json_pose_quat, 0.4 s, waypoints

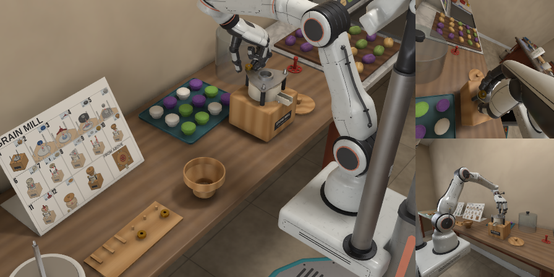R 578 -172 214, 0 1 -100, -55 -83 -1, 36, tips 13 33 177, 34 89 178, 8 90 178, -14 59 87, -31 57 78. Base. Camera -417 1211 1275, 50 -59 -63, -76 -65 1
{"arm": {"position": [0.578, -0.172, 0.214], "rotation": [0.003, -0.957, 0.290, 0.000], "gripper": 0.036, "thumb": [0.013, 0.033, 0.177], "index": [0.034, 0.089, 0.178], "middle": [0.008, 0.090, 0.178], "ring": [-0.014, 0.059, 0.087], "little": [-0.031, 0.057, 0.078]}, "base": [0.000, 0.000, 0.000]}

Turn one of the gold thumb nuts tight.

{"arm": {"position": [0.578, -0.173, 0.220], "rotation": [0.004, -0.958, 0.288, 0.001], "gripper": 0.027, "thumb": [0.020, 0.042, 0.177], "index": [0.034, 0.090, 0.178], "middle": [0.009, 0.090, 0.178], "ring": [-0.014, 0.058, 0.092], "little": [-0.030, 0.055, 0.082]}}
